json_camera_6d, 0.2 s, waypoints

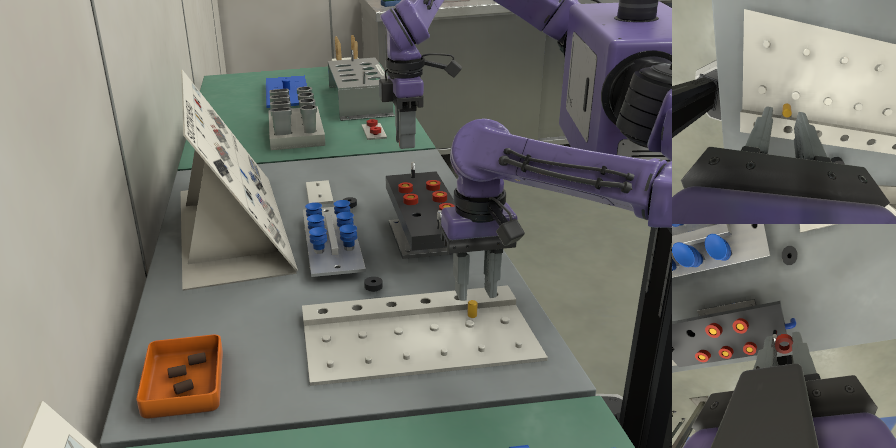R 131 -161 1322, 5 89 45, -10 -44 89, 25. L 202 92 1012, 5 89 44, -99 9 -6, 32. Base. Camera 595, -5 -89 -44
{"right": {"position": [0.131, -0.161, 1.322], "rotation": [-0.994, 0.089, -0.070, -0.102, -0.440, 0.892], "gripper": 0.025}, "left": {"position": [0.202, 0.092, 1.012], "rotation": [0.095, 0.438, -0.894, -0.994, 0.090, -0.061], "gripper": 0.032}, "base": [0.000, 0.000, 0.000]}

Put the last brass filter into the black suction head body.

{"right": {"position": [0.131, -0.161, 1.322], "rotation": [-0.993, 0.093, -0.073, -0.106, -0.437, 0.893], "gripper": 0.021}, "left": {"position": [0.204, 0.108, 1.020], "rotation": [0.095, 0.439, -0.894, -0.994, 0.089, -0.062], "gripper": 0.032}, "base": [0.000, 0.000, 0.000]}
